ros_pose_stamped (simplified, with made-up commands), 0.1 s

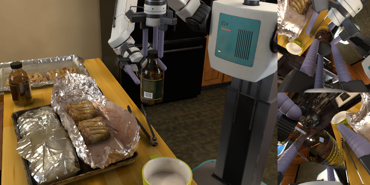R 600 -12 195, 20 94 -29, 98 -16 15, 100. L 587 -21 288, 0 0 -100, -81 -59 0, 42. Camera 1245 662 614, -59 -67 -45, -76 65 1
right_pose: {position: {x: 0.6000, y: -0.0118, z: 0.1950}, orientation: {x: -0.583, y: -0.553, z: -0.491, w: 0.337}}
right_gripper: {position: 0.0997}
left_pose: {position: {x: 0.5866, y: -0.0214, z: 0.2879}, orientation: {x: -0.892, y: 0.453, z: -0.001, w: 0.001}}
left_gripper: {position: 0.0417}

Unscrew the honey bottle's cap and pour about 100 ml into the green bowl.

right_pose: {position: {x: 0.6000, y: -0.0120, z: 0.1960}, orientation: {x: -0.583, y: -0.552, z: -0.490, w: 0.339}}
right_gripper: {position: 0.0901}
left_pose: {position: {x: 0.5860, y: -0.0207, z: 0.2913}, orientation: {x: -0.894, y: 0.449, z: 0.000, w: 0.001}}
left_gripper: {position: 0.0022}
